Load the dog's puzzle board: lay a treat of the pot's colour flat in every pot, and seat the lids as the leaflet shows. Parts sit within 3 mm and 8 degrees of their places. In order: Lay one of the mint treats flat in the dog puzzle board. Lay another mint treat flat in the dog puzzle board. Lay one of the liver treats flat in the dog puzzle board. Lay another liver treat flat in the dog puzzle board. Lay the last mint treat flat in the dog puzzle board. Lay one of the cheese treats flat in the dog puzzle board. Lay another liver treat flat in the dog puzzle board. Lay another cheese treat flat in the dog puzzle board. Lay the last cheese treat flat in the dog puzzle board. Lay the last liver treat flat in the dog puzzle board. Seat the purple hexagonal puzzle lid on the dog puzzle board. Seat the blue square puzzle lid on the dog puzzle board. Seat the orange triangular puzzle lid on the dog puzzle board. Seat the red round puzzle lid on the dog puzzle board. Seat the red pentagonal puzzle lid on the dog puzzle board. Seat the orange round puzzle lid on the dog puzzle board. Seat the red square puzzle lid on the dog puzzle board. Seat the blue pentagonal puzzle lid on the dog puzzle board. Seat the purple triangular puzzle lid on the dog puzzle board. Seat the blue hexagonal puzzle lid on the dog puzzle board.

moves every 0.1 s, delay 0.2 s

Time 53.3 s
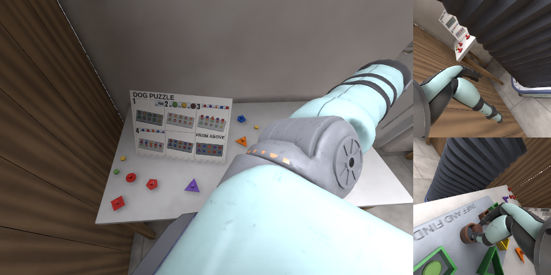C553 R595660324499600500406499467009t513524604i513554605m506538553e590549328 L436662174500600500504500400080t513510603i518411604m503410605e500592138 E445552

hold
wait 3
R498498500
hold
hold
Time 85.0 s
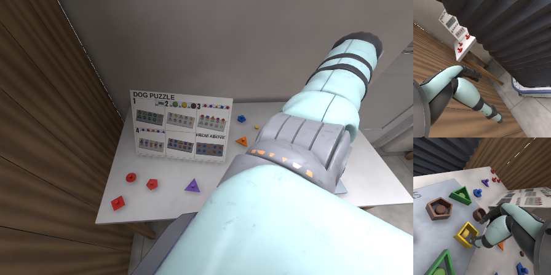C553 R574655344500600500401500490022t513515605i513563605m505537562e578542340 L437662174500600500504500400080t513510603i518411604m503410605e500592138 E445552

hold
R509505499500492500500
R519511498500486500500
R515513499500490500500e501520499 Le499500500
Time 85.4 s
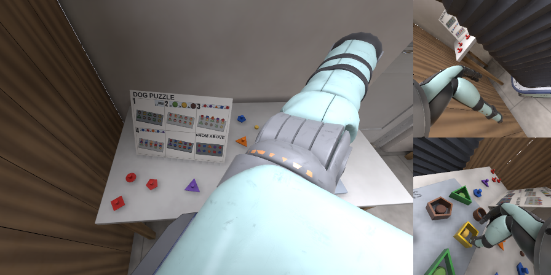C553 R574655344500600500401500488022t513515605i513563605m505537562e578544340 L437662174500600500504500400080t513510603i518411604m503410605e500592138 E445552

R504512500
R499507500500499499500
R499503500
R498500502
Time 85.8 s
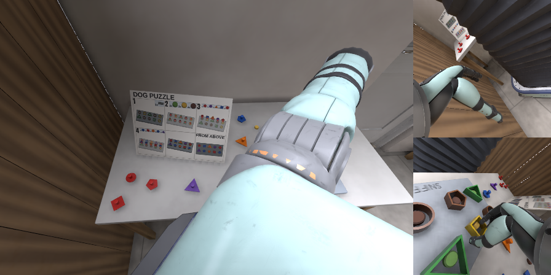C553 R579661344499600500403499476022t513515605i513563605m505537562e578550340 L436662174500600500504500400080t513510603i518411604m503410605e500592137 E445552

R498499504
R498500504
R497499504
R497499504
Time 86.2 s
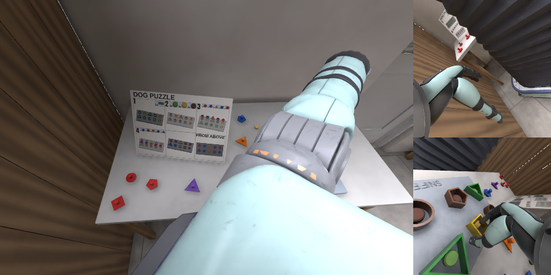C553 R579662345500600500403500476022t513515605i513563605m505537562e579551340 L437662174500600500504500400080t513510603i518411604m503410605e500592138 E445552

R498499504
R498500504
R498500504
hold
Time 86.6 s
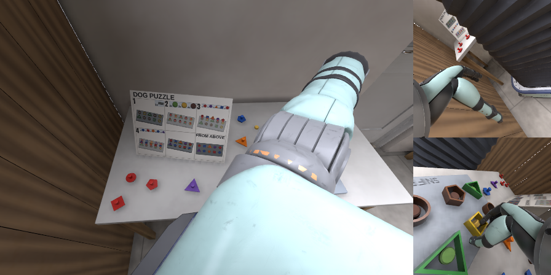C553 R578662347500600500403500476022t513515605i513563605m505537562e578552340 L437662174500600500504500400080t513510603i518411604m503410605e500592137 E445552

R499497501
R499490500
R497484498
R489482493
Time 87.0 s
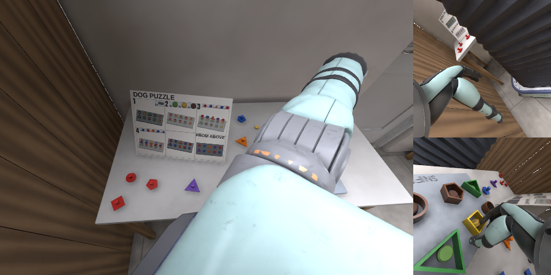C553 R578662348500600500403500476022t513515605i513563605m505537562e578550340 L436662174500600500504500400080t513510603i518411604m503410605e500592137 E445552

R482483489
R486489491
hold
hold
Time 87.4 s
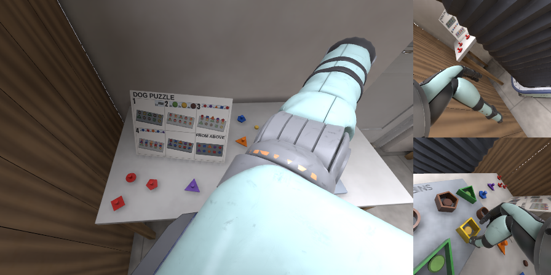C553 R574655345500600500403500476022t513515605i513563605m505537562e577542341 L436662174500600500504500400080t513510603i518411604m503410605e500592138 E445552

R499499500
hold
hold
hold
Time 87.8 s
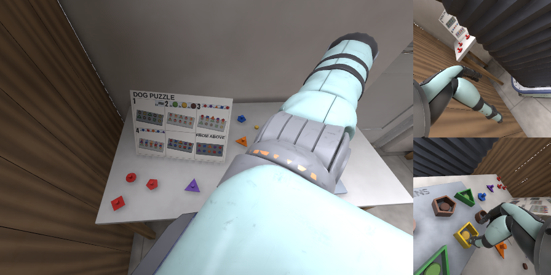C553 R573655344500600500403500476022t513515605i513563605m505537562e577542341 L437662174500600500504500400080t513510603i518411604m503410605e500592137 E445552

R512508505500492500500
R523518509500486500500
R517520506500490500500
R505516502
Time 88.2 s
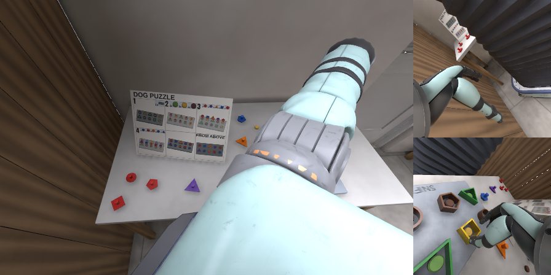C553 R579659347499600500406499466022t513515605i513563605m505537562e578549341 L437662174500600500504500400080t513510603i518411604m503410605e501592138 E445552

R499510500
R498504499
R498500500
R497500500
